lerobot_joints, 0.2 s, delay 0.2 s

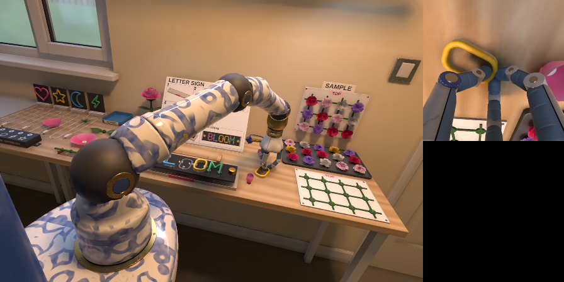R joints 33 69 4 48 -4 63 -6, 598 -331 15, 0 0 -100, 92 -40 0, 5, tips 0 -12 146, 8 6 145, -8 6 145. Torso joints 515. Base. Camera -229 -226 550, 87 14 -48, 20 -98 8
{"j1.pos": 33.2, "j2.pos": 69.1, "j3.pos": 4.1, "j4.pos": 48.3, "j5.pos": -4.4, "j6.pos": 62.7, "j7.pos": -6.0, "grip.pos": 3, "thumb_x.pos": 0.0, "thumb_y.pos": -11.5, "thumb_z.pos": 145.8, "index_x.pos": 8.0, "index_y.pos": 6.1, "index_z.pos": 145.0, "middle_x.pos": -7.8, "middle_y.pos": 6.0, "middle_z.pos": 145.1, "t1.pos": 515.3, "forward.pos": 0.0, "left.pos": 0.0, "turn_left.pos": 0.0}

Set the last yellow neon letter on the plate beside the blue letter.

{"j1.pos": 33.2, "j2.pos": 60.1, "j3.pos": 4.2, "j4.pos": 57.5, "j5.pos": -4.5, "j6.pos": 58.8, "j7.pos": -6.3, "grip.pos": 0, "thumb_x.pos": 0.0, "thumb_y.pos": -1.6, "thumb_z.pos": 140.6, "index_x.pos": 0.0, "index_y.pos": -2.9, "index_z.pos": 139.0, "middle_x.pos": 0.2, "middle_y.pos": -3.1, "middle_z.pos": 139.1, "t1.pos": 515.4, "forward.pos": 0.0, "left.pos": 0.0, "turn_left.pos": 0.0}
